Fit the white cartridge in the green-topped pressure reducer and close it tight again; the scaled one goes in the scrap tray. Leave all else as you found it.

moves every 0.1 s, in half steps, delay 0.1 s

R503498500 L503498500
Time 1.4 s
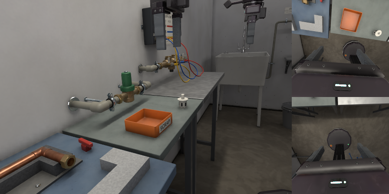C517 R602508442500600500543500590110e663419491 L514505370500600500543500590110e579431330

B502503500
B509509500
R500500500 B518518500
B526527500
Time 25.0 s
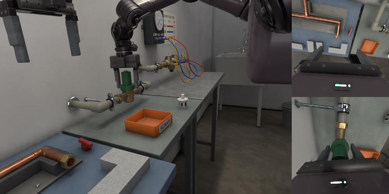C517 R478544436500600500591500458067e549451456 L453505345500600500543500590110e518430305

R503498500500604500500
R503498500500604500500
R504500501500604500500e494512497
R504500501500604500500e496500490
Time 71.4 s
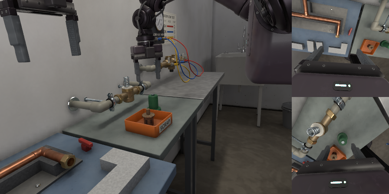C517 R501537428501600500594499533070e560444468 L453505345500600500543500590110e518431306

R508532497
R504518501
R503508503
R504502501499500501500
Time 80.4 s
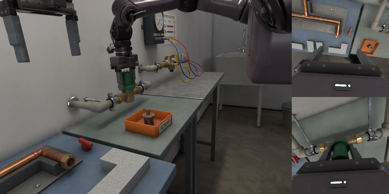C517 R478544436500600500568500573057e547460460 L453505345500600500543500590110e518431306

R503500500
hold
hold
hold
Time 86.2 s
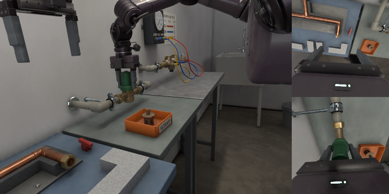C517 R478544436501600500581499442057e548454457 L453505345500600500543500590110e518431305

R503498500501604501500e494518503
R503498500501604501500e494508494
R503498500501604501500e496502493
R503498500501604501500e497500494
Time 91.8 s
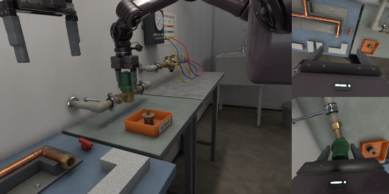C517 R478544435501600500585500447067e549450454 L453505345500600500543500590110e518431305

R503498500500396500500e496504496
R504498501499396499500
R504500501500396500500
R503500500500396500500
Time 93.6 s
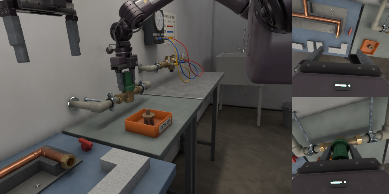C517 R478544436501600501561499580057e551444449 L453505345500600500543500590110e518430305

R503498500499604501500
R503498500499604501500
R503498500499604501500
R503498500500604503500
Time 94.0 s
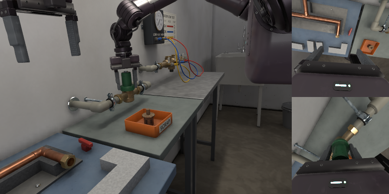C517 R478545436501600500598499517057e549449453 L453505345500600500543500590110e518430305

R501498499500604503500
R501498499500604503500
R501498499500604503500
R503498500500604503500
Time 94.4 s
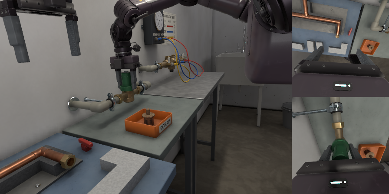C517 R478545436501600500581499441057e548455457 L453505345500600500543500590110e518430305

R503498500501604501500e496514501
R503498500503604503500e497502494
R503498500503604503500e496498490
R503498500504604501500e497504494
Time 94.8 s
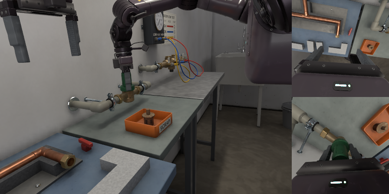C517 R478545436501600499514499401057e547458459 L453505345500600500543500590110e518431305

R503498500504606501500e494504492
R503498500503606500500e494502489
R503498500503604500500e494502489
R503498500503604500500e494500486
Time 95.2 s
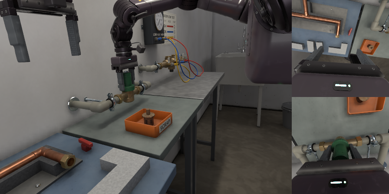C517 R478545436500600499438499422057e548458460 L453505345500600500543500590110e518431305

R503498500504604499500e493500482
R503498500503604497500e491506486
R503498500501606499500e493506490
R503498500501606499500e494502486
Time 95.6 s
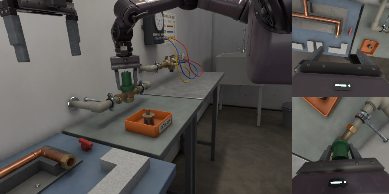C517 R478545436499600500400499490057e548458460 L453505345500600500543500590110e518431305

R503498500500604497500e494502486
R503498500499604499500e493502487
R503498500499604499500e493506490
R503498500500604500500e493506490
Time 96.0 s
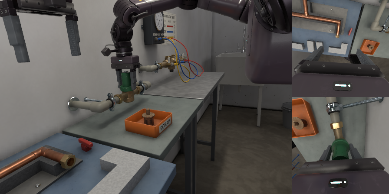C517 R478545436500600500424500565057e547457459 L453505345500600500543500590110e518431305

R503498500500606500500e494506492
R503498500500606500500e496504493
R503498500500604500500e493512496
R503498500500602500500e493516499
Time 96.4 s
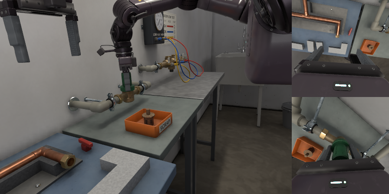C517 R478545436500600500494500600057e547458459 L453505345500600500543500590110e518431306

R503498500500588500500e496508496
R503498500500570500500
R503498500500554500500
R503498500500540500500
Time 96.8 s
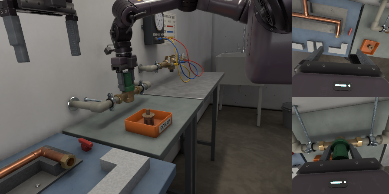C517 R478545436501600500557500582057e547460460 L453505345500600500543500590110e518431305

R503498500500526500500
hold
hold
R504498499500508500515
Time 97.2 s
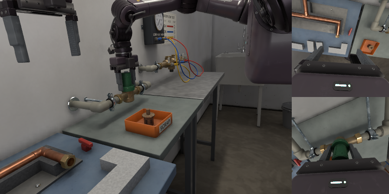C517 R478545436501600500569500572057e546461460 L453505345500600500543500590110e518431305

hold
hold
hold
hold
hold
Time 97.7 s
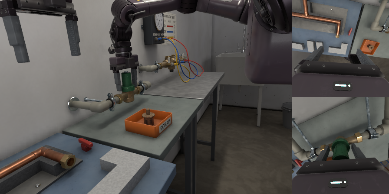C517 R478545435501600500571499571072e546461460 L453505345500600500543500590110e518431305

R503496503500498500500
R503474503500486500500e503482489
R503450500500474500500e507466482
R504428499499468501500e513448473
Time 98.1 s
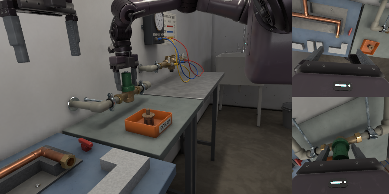C517 R477543436501600500568499573072e547459460 L453505345500600500543500590110e518430305

R504418501500466500500e517444466
R504414501500466500500e515446459
R507416499500470500500e518448459
R524426490500476500500e524452476
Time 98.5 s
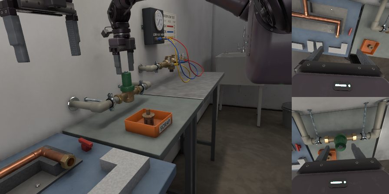C517 R478525435500600500547500588072e551447454 L453505345500600500543500590110e518431305

R541440481500484500500e530458493
R532466487e518476496
R514490497500498500500
hold
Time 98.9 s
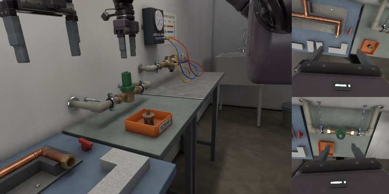C517 R483512432500600500535500594072e557437452 L453505345500600500543500590110e518431306

hold
hold
hold
hold
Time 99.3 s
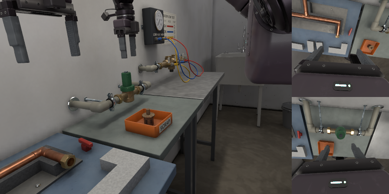C517 R483513432500600500535500594072e557437452 L453505345500600500543500590110e518431306

hold
hold
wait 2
R503498500
hold
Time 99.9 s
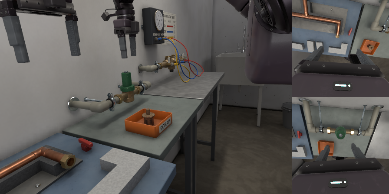C517 R483513432500600500535500594072e557437452 L453505345500600500543500590110e518431306

hold
hold
hold
hold
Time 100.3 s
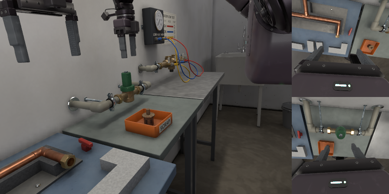C517 R483513432500600500535500594072e557437451 L453505345500600500543500590110e518431306

hold
hold
hold
hold
